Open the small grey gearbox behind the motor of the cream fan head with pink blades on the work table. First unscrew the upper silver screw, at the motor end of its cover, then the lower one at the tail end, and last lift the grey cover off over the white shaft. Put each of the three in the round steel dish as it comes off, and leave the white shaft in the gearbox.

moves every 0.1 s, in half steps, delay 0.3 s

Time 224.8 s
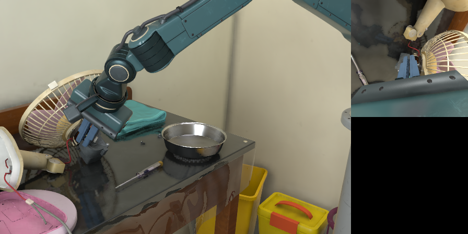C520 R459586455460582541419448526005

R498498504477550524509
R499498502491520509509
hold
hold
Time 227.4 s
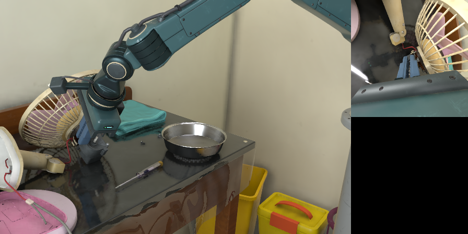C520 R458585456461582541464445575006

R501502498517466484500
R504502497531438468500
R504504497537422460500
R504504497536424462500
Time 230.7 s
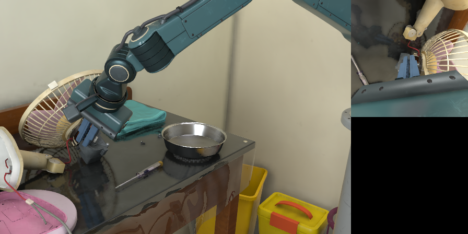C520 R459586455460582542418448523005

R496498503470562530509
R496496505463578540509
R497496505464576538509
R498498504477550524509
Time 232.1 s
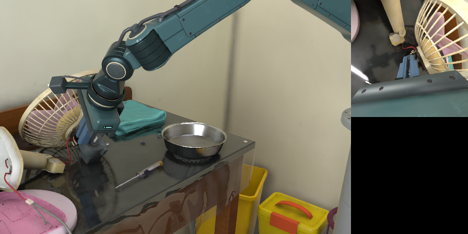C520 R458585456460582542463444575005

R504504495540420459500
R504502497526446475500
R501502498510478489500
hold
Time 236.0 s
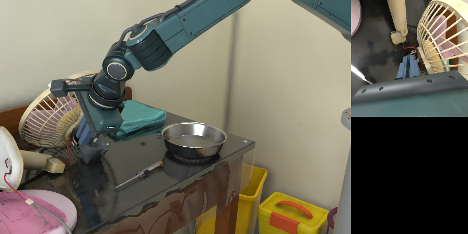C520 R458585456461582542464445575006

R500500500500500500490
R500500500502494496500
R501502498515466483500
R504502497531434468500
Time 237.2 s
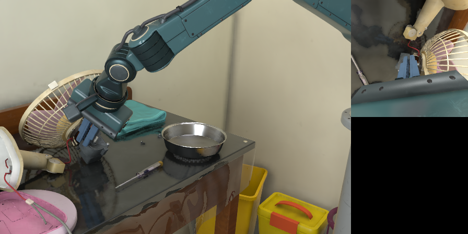C520 R459586456460582541417449523005

R500500500498500499509
hold
R500500500496508503500
R497498501482538518500
R496498503468566534500
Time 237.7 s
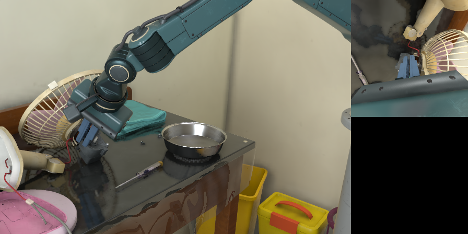C520 R459586455461582541417449523005

R496496505462580542509
R497496505464576538509
R498498504476550526509
R499500502490520511500
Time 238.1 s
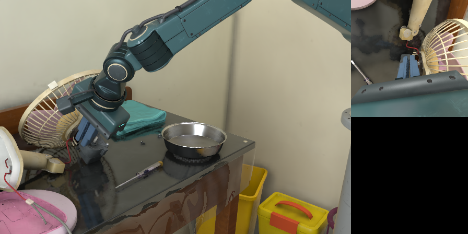C520 R459585456461582541438443554006

hold
hold
R500500500501500498490
R500500500504494497500
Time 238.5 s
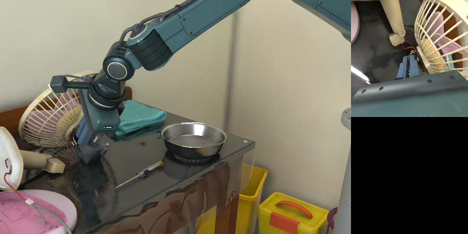C520 R458585456460582541467445577006

R501502498517466484500
R504502497531436468500
R504504497538420458500
R504504497538420458500
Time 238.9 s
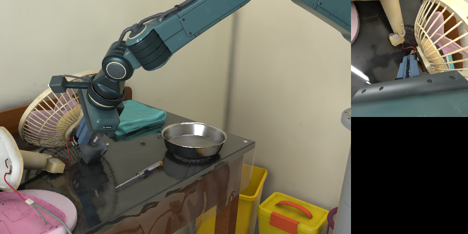C520 R458585456460582542462444574006

R504502497527444471500
R501502498513474486500
hold
hold
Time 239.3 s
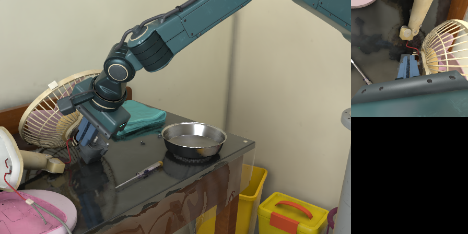C520 R459586456461582542419448526005

R500500500499500502509
R500500500496506503500
R497498501483534516500
R496498503468564534500
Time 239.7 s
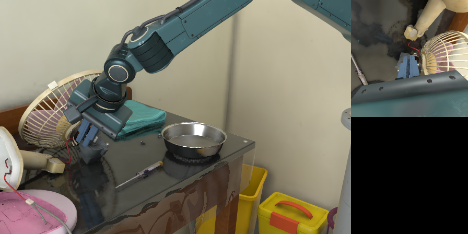C520 R459586455461582542416450520005

R496496505460580541509
R497496505459582543509
R498498504473558529509
R499498502489526513500
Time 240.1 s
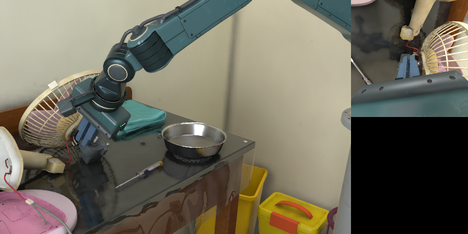C520 R459585456460582541436443551006

hold
hold
R500500500500500500490
R500500500502494496500
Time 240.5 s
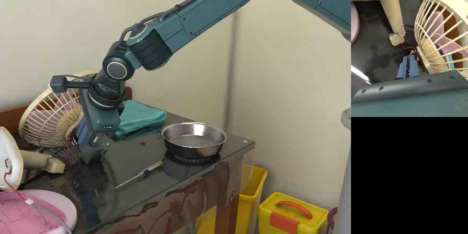C520 R458585456461582542467445577006

R501502498515468483500
R502502496530438470500
R504504497539420461500
R504504497540418459500
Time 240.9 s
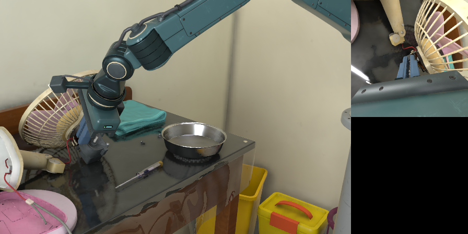C520 R459585456461582541452443567005

R503502499526446473500
R501500498511478487500
R500500500
hold
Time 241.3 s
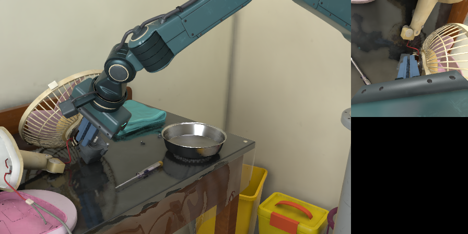C520 R459586456460582542418448524005

R500500500500500500509
hold
R500500500499504502500
R499498502486530515509
R496498503470560530509
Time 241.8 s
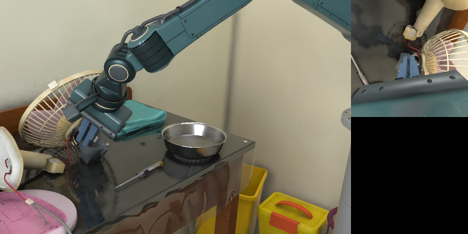C520 R459586455461582542417449523005

R496496505463576540509
R496498505462580542509
R496498503472558531509
R499498502487528514500
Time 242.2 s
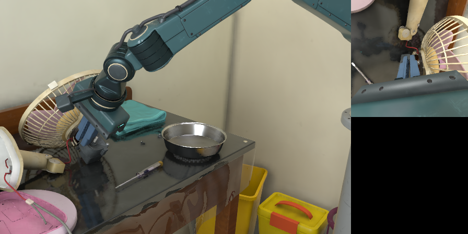C520 R459585456461582541442443558006

hold
hold
R500500500500500500490
R500500500504494497500
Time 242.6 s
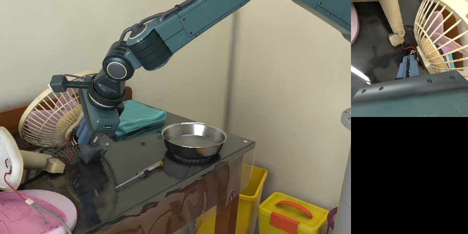C520 R458585456461582541468445577006

R501502498518466482500
R504502497532434466500
R504504497538418458500
R504504497537422460500
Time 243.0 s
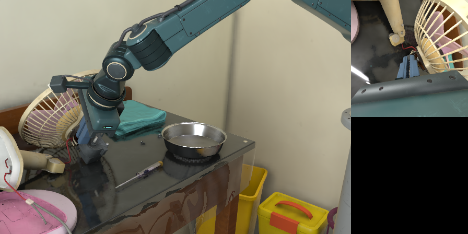C520 R458585456461582542458444571005

R503502499524448474500
R501500498510478489500
hold
hold
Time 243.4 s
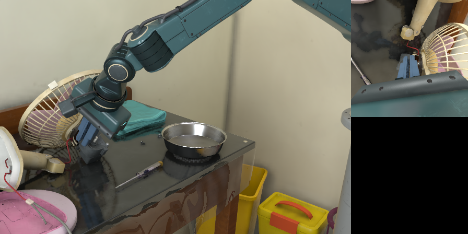C520 R459586456461582541419448526005

R500500500500500500509
R500500500498506504500
R497498501485532517500
R496498503469562532500
R496496503461578539500
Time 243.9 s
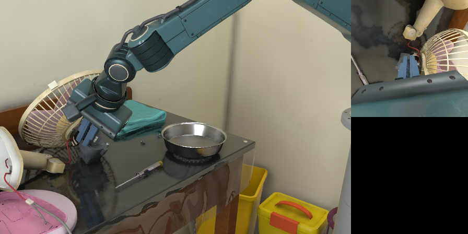C520 R459586456460582542419448525005

R497496505463578540509
R498498504474556527509
R499500502488524512509
hold
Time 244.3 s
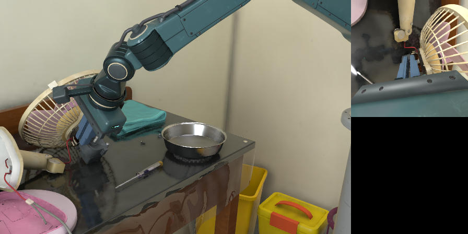C520 R458585456460582541457444571006

hold
R499500502500500500490
R500500500504496497500
R501502498517468484500
R502504496531436468500
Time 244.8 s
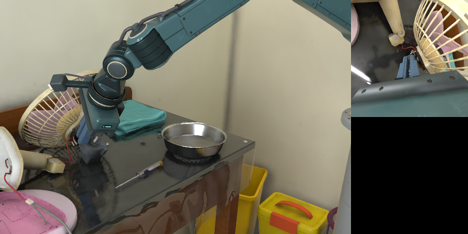C520 R458585456460582541468446578006

R504504495537422460500
R504504495538420458500
R504502497528440469500
R501502498514470485500
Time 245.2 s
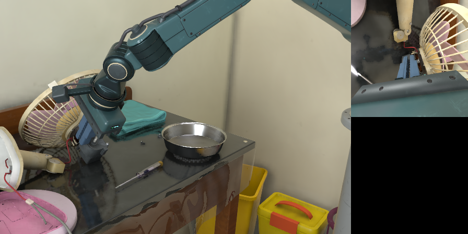C520 R459585456460582541434443549005

hold
hold
R501500498500500500509
hold
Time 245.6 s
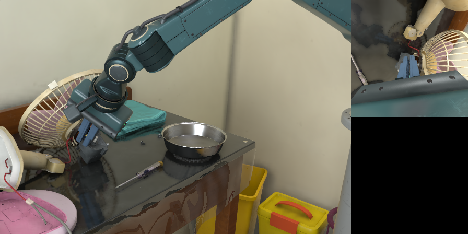C520 R459586456461582542416449521005

R500500500496504503500
R497498501483532516509
R496498503469564532509
R496498505463580540509
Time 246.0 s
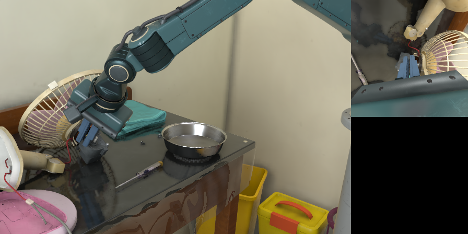C520 R459586455460582542417449522006

R497496505462582542509
R497498505469562532509
R498498504486530515500
R501500503
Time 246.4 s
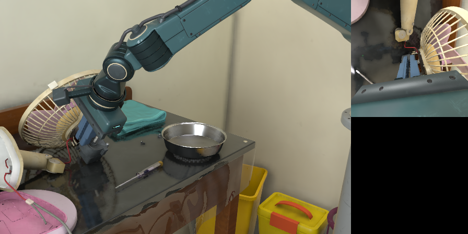C520 R458585456461582542455443569006

R500500500500500500500
hold
R500500500500500500490
hold
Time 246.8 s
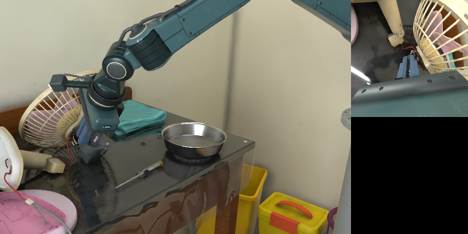C520 R458585456461582541468446578006

hold
R501502498510480489500
R504502497524448474500
R504504495536426462500
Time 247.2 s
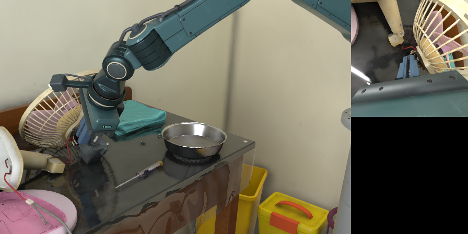C520 R458585456460582542469445578005

R504504495541416457500
R504504495537422460500
R502502496521452475500
hold
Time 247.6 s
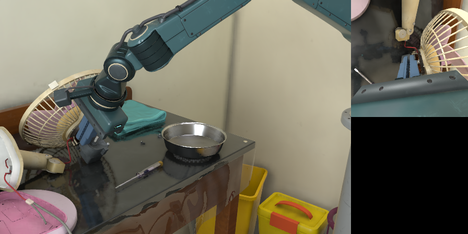C520 R459585456460582542427444540005

R500500500
R500500500500500500500
R500500500500500500509
hold
